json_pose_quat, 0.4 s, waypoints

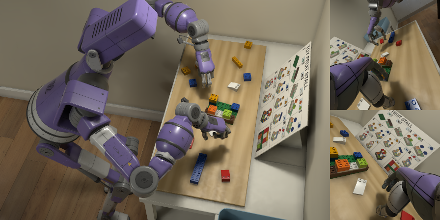R 525 -100 85, 0 -1 -100, 97 25 0, 46, tips 15 16 124, 23 77 125, 6 77 126, -10 41 66. L 467 188 89, 1 -1 -100, -39 92 -1, 54, tips 15 -12 125, 24 -81 126, 6 -81 125, -10 -41 66. Base. Camera 507 -1076 1498, -10 61 -79, 99 10 -5
{"right": {"position": [0.525, -0.100, 0.085], "rotation": [0.001, 0.612, 0.791, -0.004], "gripper": 0.046, "thumb": [0.015, 0.016, 0.124], "index": [0.023, 0.077, 0.125], "middle": [0.006, 0.077, 0.126], "ring": [-0.010, 0.041, 0.066]}, "left": {"position": [0.467, 0.188, 0.089], "rotation": [0.004, -0.197, 0.980, -0.004], "gripper": 0.054, "thumb": [0.015, -0.012, 0.125], "index": [0.024, -0.081, 0.126], "middle": [0.006, -0.081, 0.125], "ring": [-0.010, -0.041, 0.066]}, "base": [0.000, 0.000, 0.000]}

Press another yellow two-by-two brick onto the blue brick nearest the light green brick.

{"right": {"position": [0.526, -0.100, 0.085], "thumb": [0.014, 0.015, 0.124]}, "left": {"position": [0.431, 0.244, 0.079], "rotation": [-0.003, 0.079, 0.997, -0.004], "gripper": 0.055, "index": [0.024, -0.082, 0.126], "middle": [0.007, -0.082, 0.125]}}
